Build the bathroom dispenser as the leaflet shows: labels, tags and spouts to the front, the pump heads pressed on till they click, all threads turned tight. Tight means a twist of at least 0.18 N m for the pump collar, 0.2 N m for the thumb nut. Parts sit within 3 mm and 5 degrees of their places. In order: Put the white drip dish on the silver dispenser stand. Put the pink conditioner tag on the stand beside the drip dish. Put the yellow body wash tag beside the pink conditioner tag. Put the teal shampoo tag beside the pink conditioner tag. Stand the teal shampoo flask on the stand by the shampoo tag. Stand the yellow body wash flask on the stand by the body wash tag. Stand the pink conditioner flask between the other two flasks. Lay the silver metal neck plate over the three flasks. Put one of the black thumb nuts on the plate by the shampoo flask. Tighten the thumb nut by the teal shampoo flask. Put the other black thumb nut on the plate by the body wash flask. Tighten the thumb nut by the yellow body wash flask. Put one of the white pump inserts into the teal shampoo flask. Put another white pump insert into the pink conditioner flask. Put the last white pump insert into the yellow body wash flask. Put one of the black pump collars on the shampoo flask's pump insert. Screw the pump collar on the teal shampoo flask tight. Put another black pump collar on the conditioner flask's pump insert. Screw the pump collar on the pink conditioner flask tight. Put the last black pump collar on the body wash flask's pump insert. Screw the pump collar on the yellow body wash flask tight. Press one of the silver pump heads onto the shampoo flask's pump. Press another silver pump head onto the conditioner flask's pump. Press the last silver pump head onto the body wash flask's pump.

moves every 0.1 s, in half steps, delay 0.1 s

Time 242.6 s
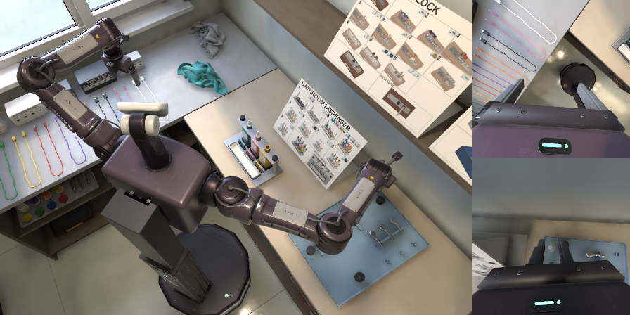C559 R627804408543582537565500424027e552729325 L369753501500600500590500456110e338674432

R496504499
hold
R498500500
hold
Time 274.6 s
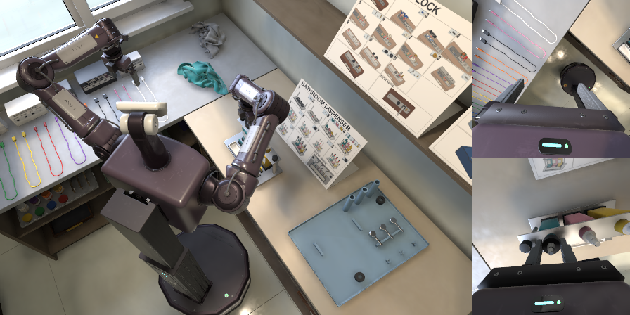C559 R496813482501600500541499409035e515706418 L369753501500600500590500456110e338674432

R501500496502500500490
hold
hold
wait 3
R501500496500546500500
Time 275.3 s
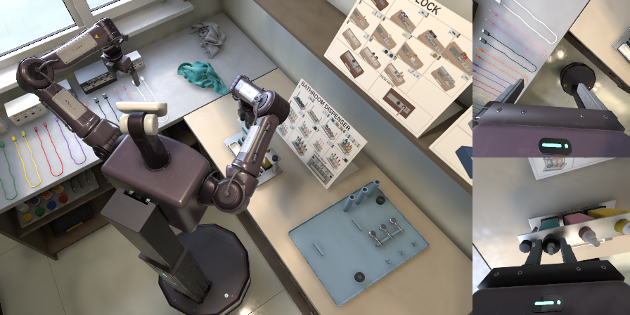C559 R496813482500600500541500409035e515706417 L369753501500600500590500456110e338674432

R501500496500590500500
R500500498500604502500
R500500498500606500500
R501500496502604500500
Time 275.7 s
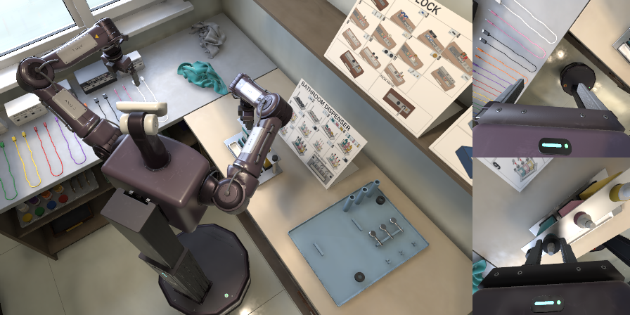C559 R496813482500600499478499403035e518712418 L369753501500600500590500456110e338674432

R501500496502604500500
R500500498500606500500
R500500498500604500500
R503500497502604500500
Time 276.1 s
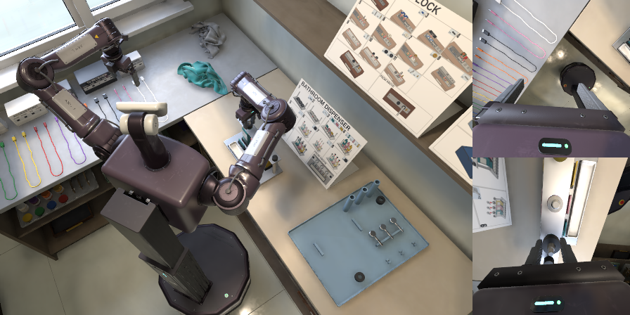C559 R496813482500600499414500449035e521718417 L369753501500600500590500456110e338674432

R503500497502606500500e500508502
R502498498500604500500e490498506
R500498498500604498500e493502505
R501500496500606498500e493502505
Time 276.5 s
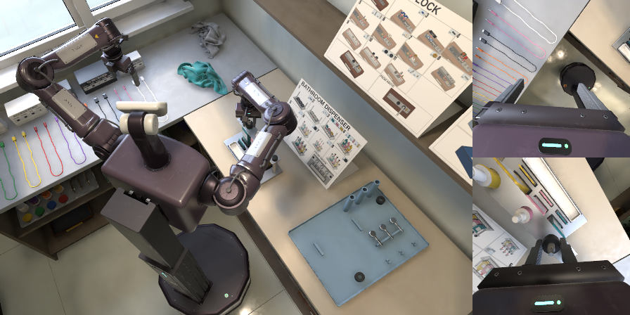C559 R496813482499600500404499527035e522719417 L369753501500600500590500456110e338674432

R503498497500604498500e493502505
R503498497500604500500e493502505
R503498497500606500500e493502505
R501498496500606498500e493504505
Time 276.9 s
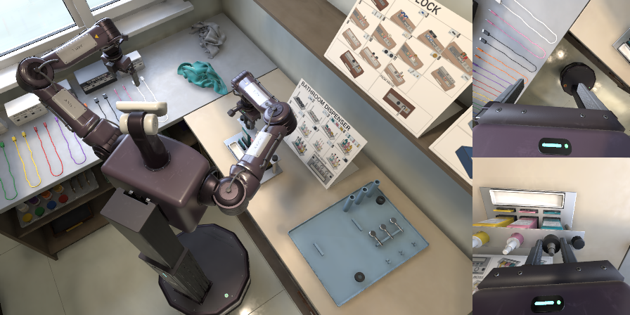C559 R496813482499600500454500589035e522719417 L369753501500600500590500456110e338674432

R501498496500604498500e490500506
R501500496500604500500e493502505
R501498496498604500500e493502505
R503498497498604500500e493502505
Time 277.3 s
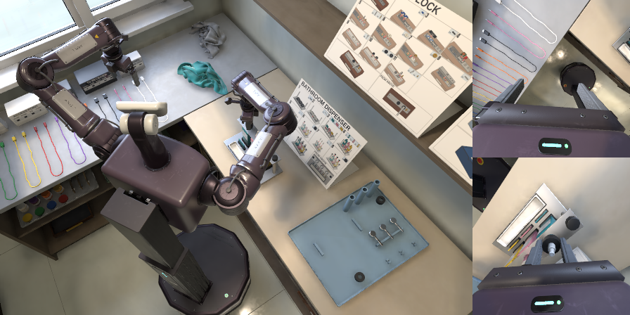C559 R496813482500600500532500595035e522719417 L369753501500600500590500456110e338674432

R501498496500598500510e493502505
R501498496500560500507
R501498496500520500500
hold
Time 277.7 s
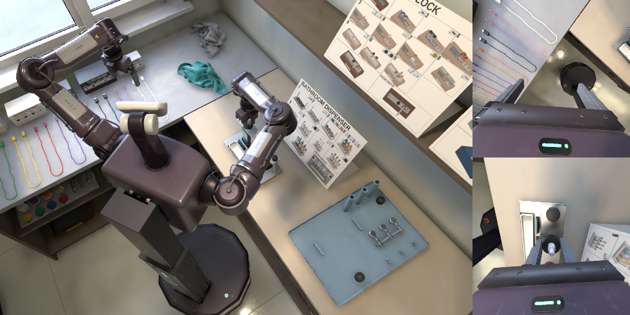C559 R496813482500600500578500562035e522719417 L369753501500600500590500456110e338674432

hold
hold
hold
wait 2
R501498496500456500500
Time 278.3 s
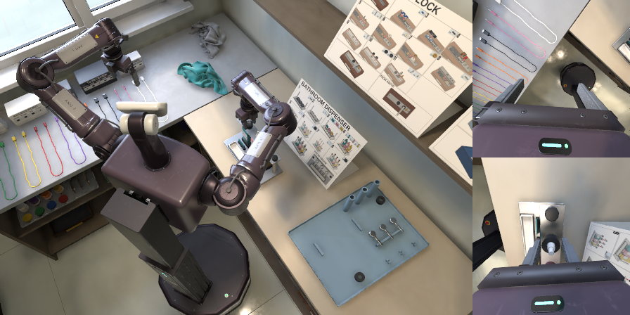C559 R496813482500600500578500562042e522719417 L369753501500600500590500456110e338674432

R501498496500410500500
R501498496500396500500
R499500496500396500500e482474506
R500498498500396500500
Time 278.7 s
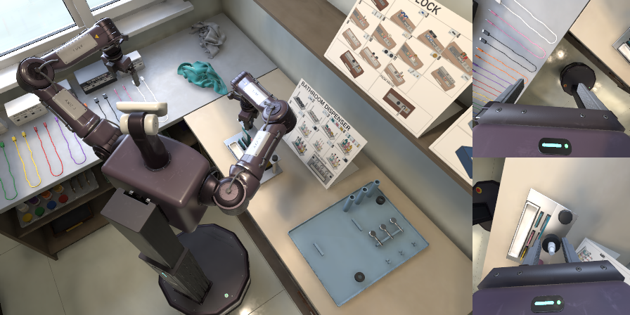C559 R496813482500600500525500597042e520714417 L369753501500600500590500456110e338674432

R502498498500396500500
R501500496500394500500
R501498496502396500500
R501498496502396500500e493496503
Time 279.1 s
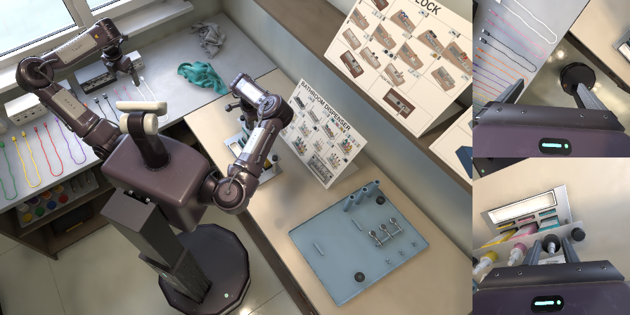C559 R496813482500600500447500585042e517709417 L369753501500600500590500456110e338674432

R501498496500396500500e495504503
R501498496500396500500e495504503
R500498498500394500500e495506505
R500498498500394500500e495506505
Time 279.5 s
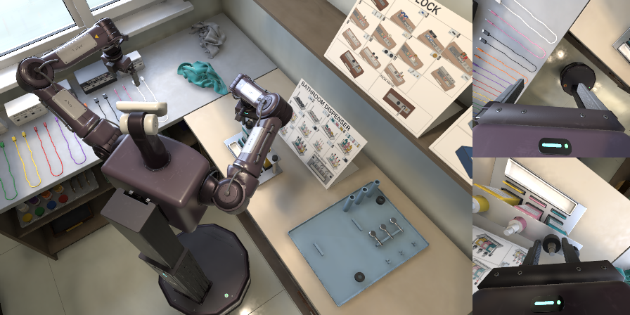C559 R496813482500600500402500520042e517709417 L369753501500600500590500456110e338674432

R501500496500396500500e495502503
R501500496500396500500e495502503
R501498496500396500500e495502503
R501498496500396500500e497506503
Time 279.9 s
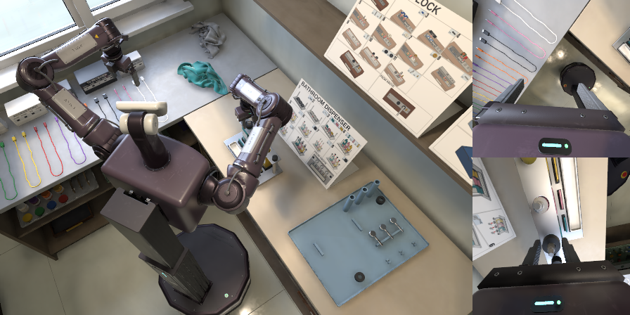C559 R496813482500600500418500443042e517709418 L369753501500600500590500456110e338674432

R501498496500394500500e495504503
R502500498500396500500e493500503
R500498498500396500500e495504503
R500496498500396500500
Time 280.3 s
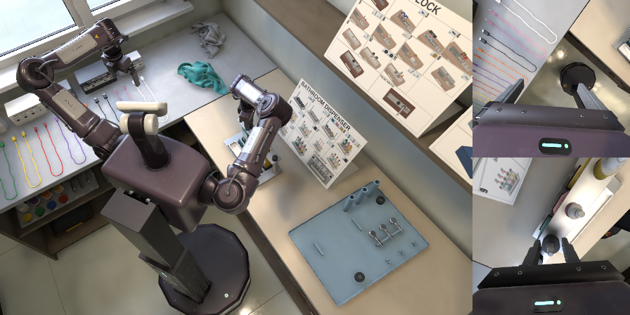C559 R496813482501600500485500401042e517709417 L369753501500600500590500456110e338674432

R501500496500402500500
R501498496500440500500
R501498496500480500500
hold
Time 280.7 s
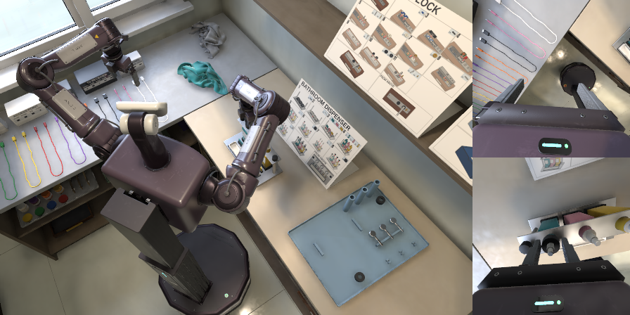C559 R496813482501600500541500409042e515706418 L369753501500600500590500456110e338674432

R501500496500502500460
R501500496500502500460
R501498496500500500460
hold
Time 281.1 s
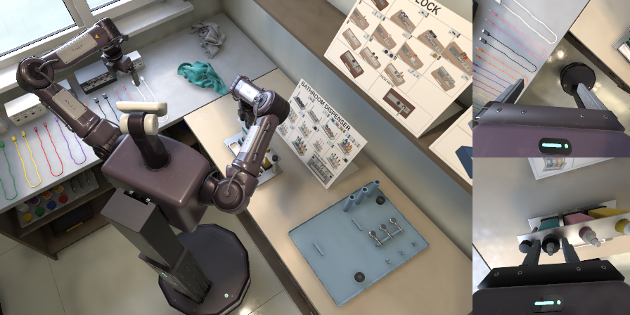C559 R496813482500600500541500409039e515706418 L369753501500600500590500456110e338674432

R500498498500500500465
hold
hold
hold
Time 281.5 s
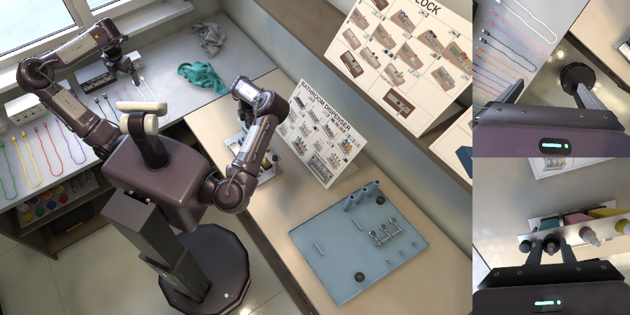C559 R496813482501600500541500409035e515706418 L369753501500600500590500456110e338674432

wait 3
R501498496500546500500
R501498496502590500500
R501498496502604500500
R502498498500604502500
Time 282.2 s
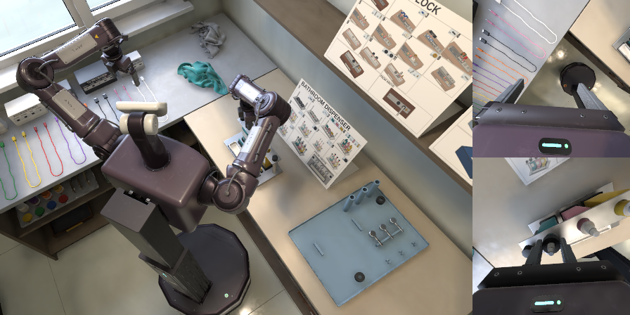C559 R496813482501600500498500400035e518710417 L369753501500600500590500456110e338674432

R500498498500604500500
R501498496502606500500
R501498496502606500500
R500498498500604500500
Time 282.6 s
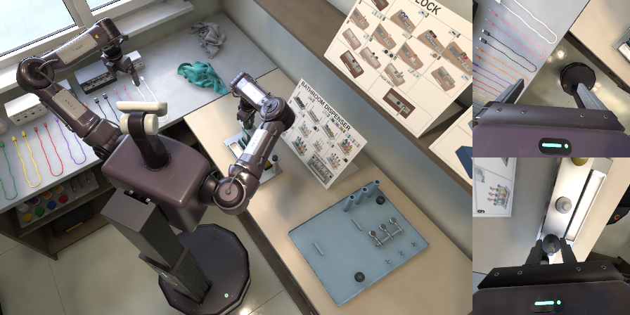C559 R496813482500600500426500433035e521716417 L369753501500600500590500456110e338674432

R500498498500604500500
R501498496500604498500e500512502
R501498496500604498500e495500503
R503498497500604498500e495502503
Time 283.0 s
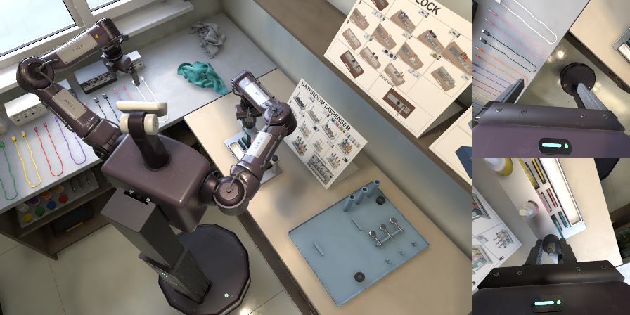C559 R496813482500600500400500507035e522719417 L369753501500600500590500456110e338674432

R503498497500606498500e493502505
R503498497500606498500e493502505
R503498497500604498500e493502505
R503498497500604498500e490500506
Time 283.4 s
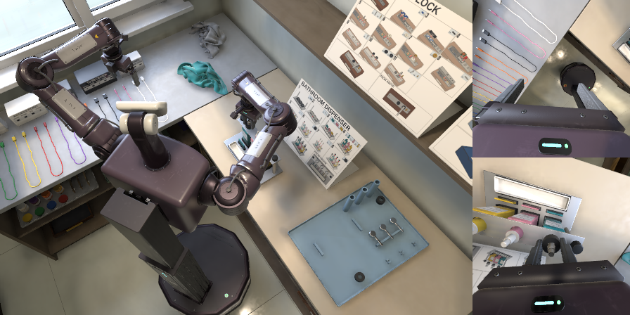C559 R496813482500600500437500577035e523720417 L369753501500600500590500456110e338674432

R503498497498606500500e493502505
R501498496498606500500e490502506
R501498496498604498500e493502505
R501498496500604500500e493502505
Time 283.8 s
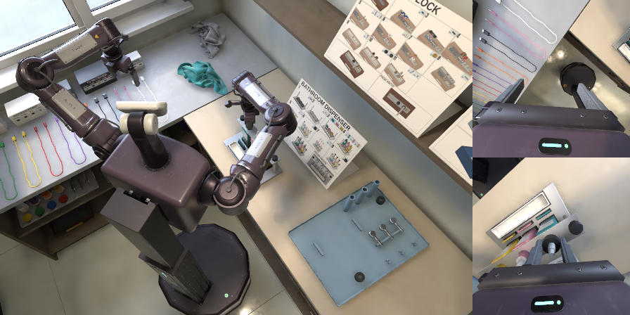C559 R496813482500600500513500599035e522720417 L369753501500600500590500456110e338674432

R501498496500604500500e493496503
R501498496500598500500
R501498496500564500500e495508505
hold
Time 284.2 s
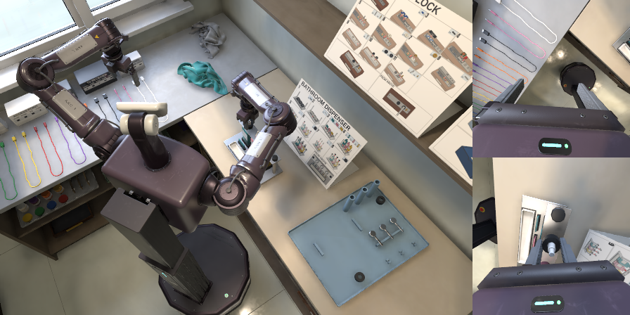C559 R496813482500600500574500567035e522720417 L369753501500600500590500456110e338674432

R501498496
R501498496500506500500
hold
R501498496500504500510
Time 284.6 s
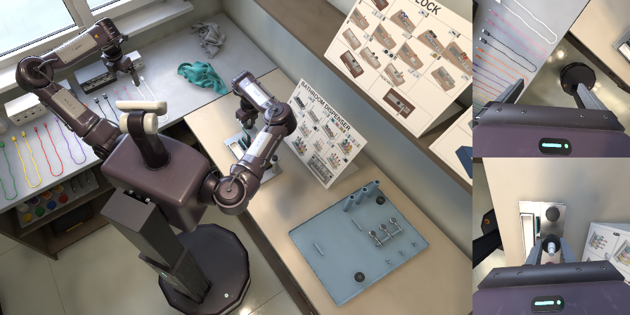C559 R496813482500600500577500563035e522720417 L369753501500600500590500456110e337673432

R501498496500504500507
hold
hold
hold
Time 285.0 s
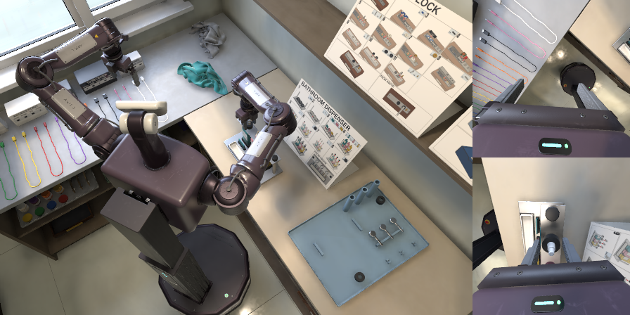C559 R496813482500600500578500562042e522720417 L369753501500600500590500456110e337673432

R500498498
hold
hold
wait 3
R501482496e494484501
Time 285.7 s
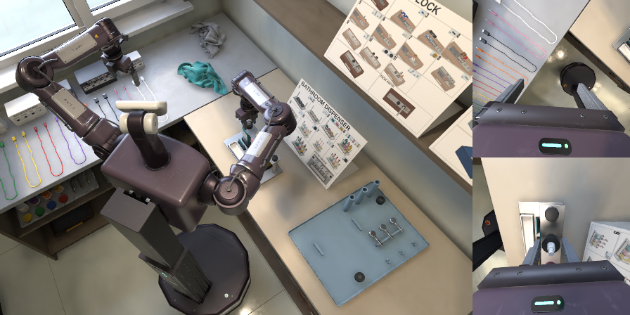C559 R496813482500600500579500562042e522720417 L369753501500600500590500456110e337673432

R504464491500500500506e497464495
R519448469
R538444441502498500500e549450454
R556462414502496500500e566452433
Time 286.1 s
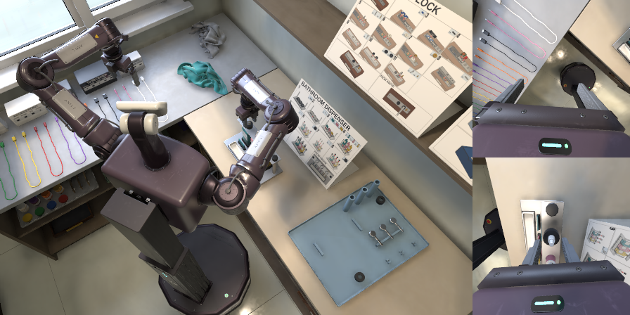C559 R498805478501600500578500562048e528710410 L369753502500600500590500456110e338674432

R569482395500496502500e576472419
R572492389498496502500
R572496391498496500500
R570500391500496500500
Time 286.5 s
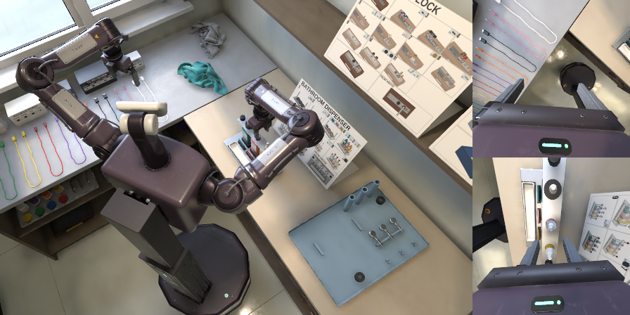C559 R513801455500600500576500565048e545706389 L369753501500600500590500456110e338674432

R570506391500496500500e551506393
R570512391498496500500
R569516393498494500500
R569522393
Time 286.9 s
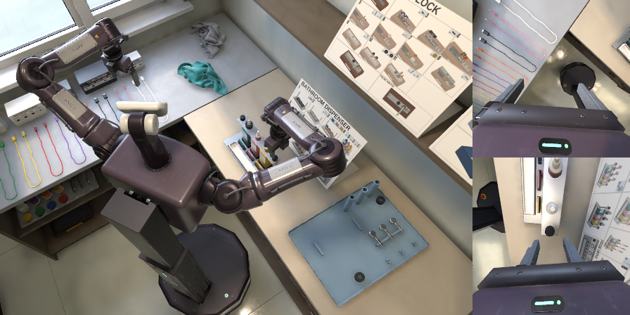C559 R528803431500600500574500567048e555710363 L369753501500600500590500456110e338674432

R571526393500496500500
R571528395500496500500
R567530394498496500500
R564528396498496500500
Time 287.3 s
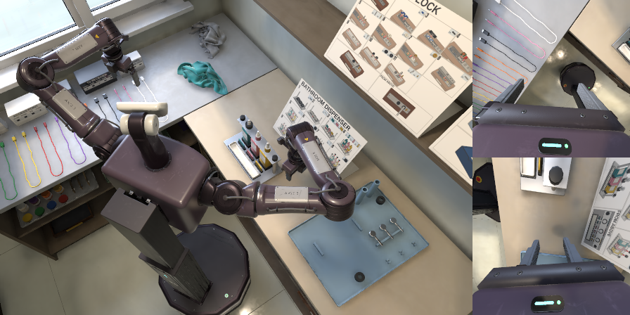C559 R543809407499600501572500570048e555723334 L369753501500600500590500456110e338674432

R566528396500496500500
R569528395500496498500e454540402 Le505500505
R569530393498496498500e455506418
R576530382e454484424
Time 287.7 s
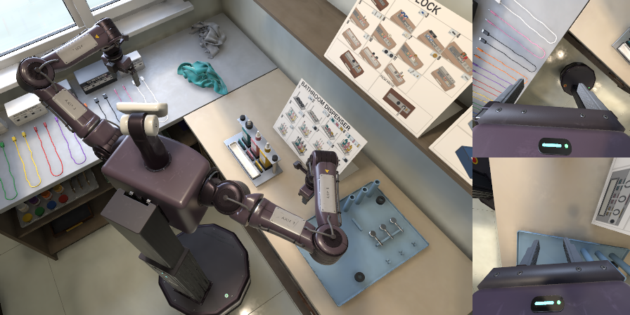C559 R557815385499600501569500572048e545732312 L369753501500600500590500456110e338674432

R572526389500498498500e460472442
R568526396500496498500e468464460 Le501500504
R568526396500494498500
R566528396
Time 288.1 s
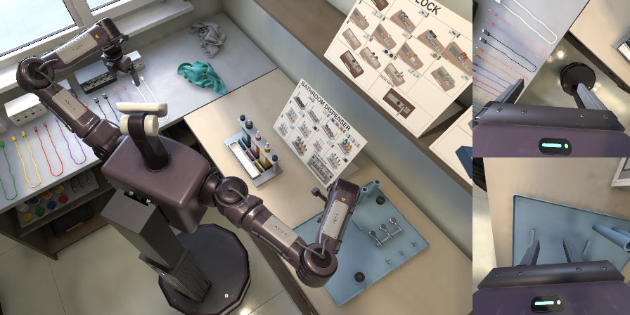C559 R573822360500600500567500574048e536726301 L369753501500600500590500456110e338674433

R566528396500496500500
R566528396
R566526398500496498500e502504502
R563524403500496498500
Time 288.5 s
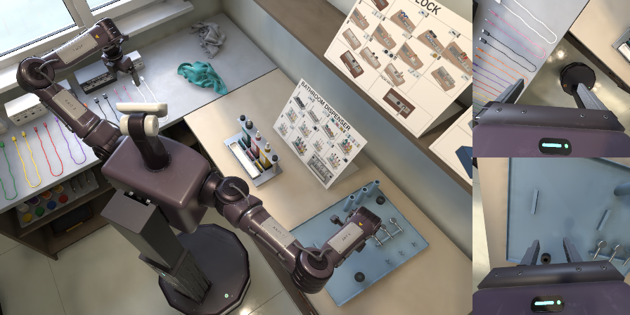C559 R588828336499600500565500576048e535724300 L369753501500600500590500456110e338674432

R554524416498496498500
R536526440
R518530467
R507526487
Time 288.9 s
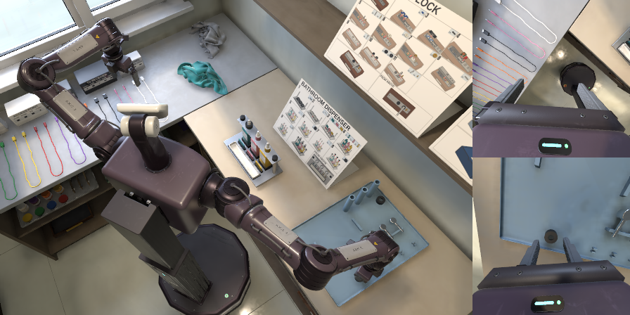C559 R599835320500600500563500578048e538725303 L370752501500600500590500456110e338674432

R501518496
R496510499
R496504499
R498502500
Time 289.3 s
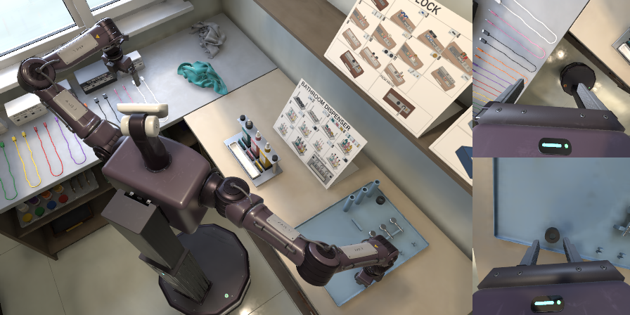C559 R599839319500600500563500577048e539726305 L369753501500600500590500456110e338674432

hold
R498498502
hold
hold
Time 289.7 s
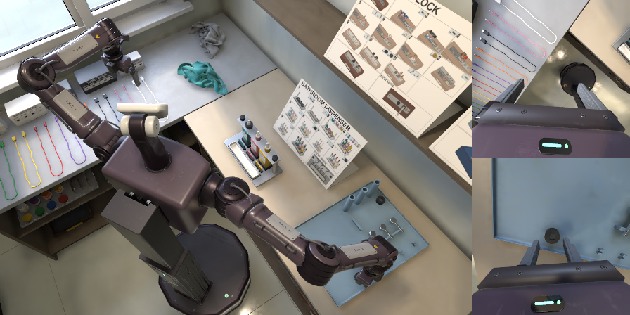C559 R599839319500600500563500577048e540726305 L369753501500600500590500456110e338674432

hold
R496498499
R494498501
hold
hold
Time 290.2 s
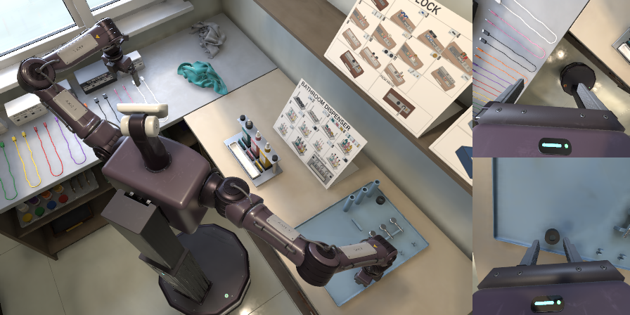C559 R599839319500600500563500577048e539726304 L369753501500600500590500456110e338674432

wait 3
R500510500
R500524502
R500530502
R500528500
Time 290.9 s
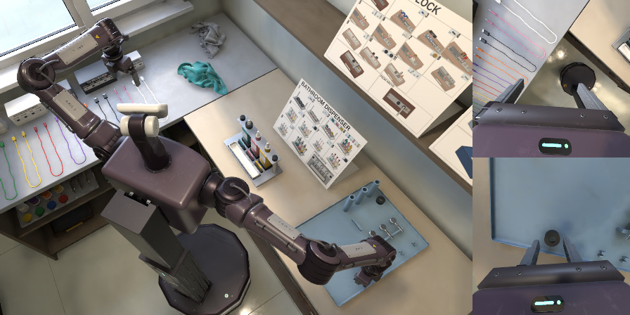C559 R599843320500600500563500577048e541727307 L369753501500600500590500456110e338674432

R500520500
R498514500
R496508499
R497502497
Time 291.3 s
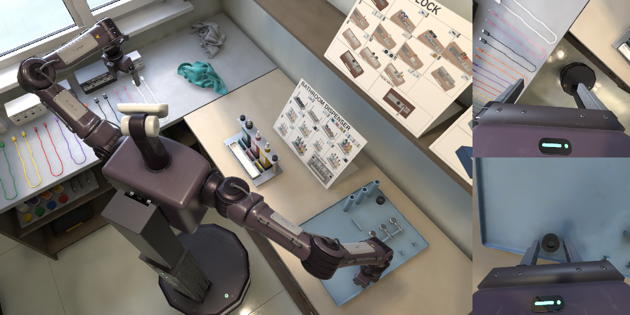C559 R599848320500600500563500577048e543728309 L369753501500600500590500456110e338674432

R498500500
hold
hold
R498498500500498500460
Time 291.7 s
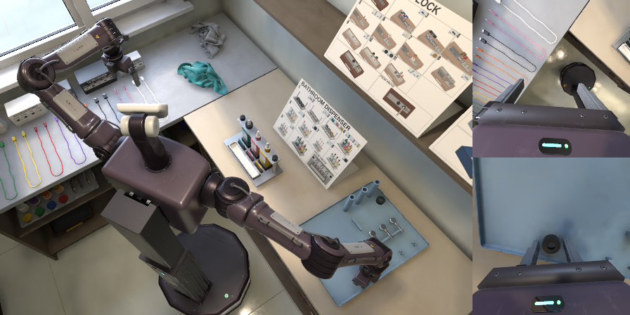C559 R599848320500600500563500577048e543728309 L369753501500600500590500456110e338674432

R498498500500498500460
R498498500500500500460
hold
R498498498500500500462
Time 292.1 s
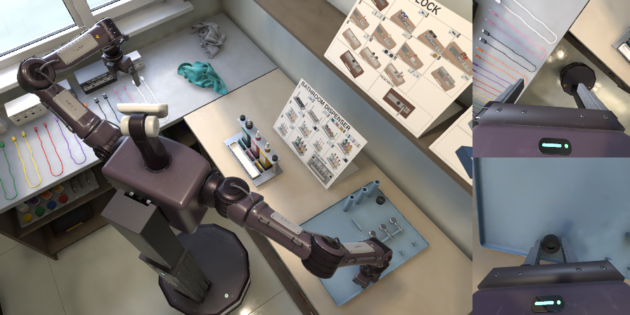C559 R599848320500600500563500578035e543728310 L369753501500600500590500456110e338674432

hold
hold
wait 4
R498480500
R495462505502496500500
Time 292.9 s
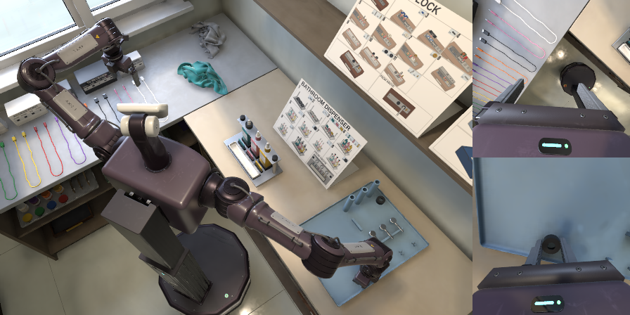C559 R599848320500600499563501578035e543728309 L369753501500600500590500456110e338674432

R478452532502476500500
R461448563500452500500e478488470
R450452587498432500500
R444460602500422500500
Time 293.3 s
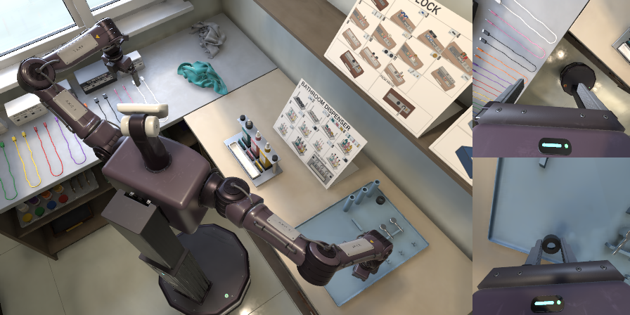C559 R594837330500600500540500591035e538725303 L369752501500600500590500456110e338674433

R441464606500418500500
R441462608500418500500
R441462606500418502500e516506518
R442462604500418502500e522514528
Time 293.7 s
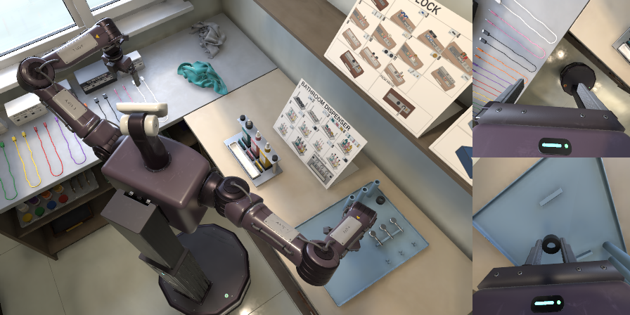C559 R581829354501600500478501597035e540724305 L369753501500600500590500456110e338674433

R441462606502418500500
R441462608502418500500
R439464605500418502500
R441464606500418500500
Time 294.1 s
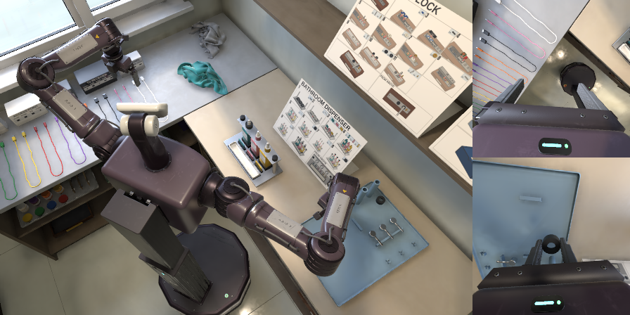C559 R569821378500600500423500564035e547726315 L369753501500600500590500456110e338674432

R441462606500420500500
R442462602500422500500
R450468587500432500500e529510582
R459474571500444500500e520492574 Le501498504
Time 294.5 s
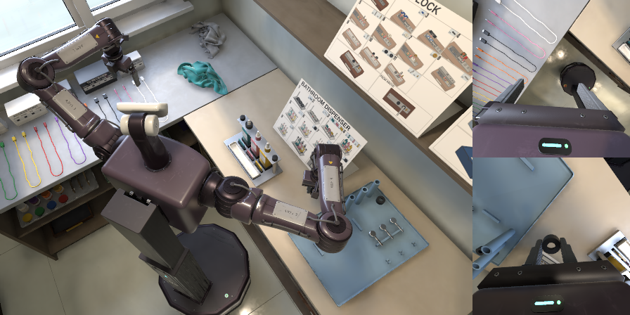C559 R557813402500600500400500508035e555730332 L369753501500600500590500456110e338674432

R465478564500450500500e515480571 Le503502505
R459472575500442500500e512476585
R444466592500428502500e506466608
R434466600500420500500e496446620
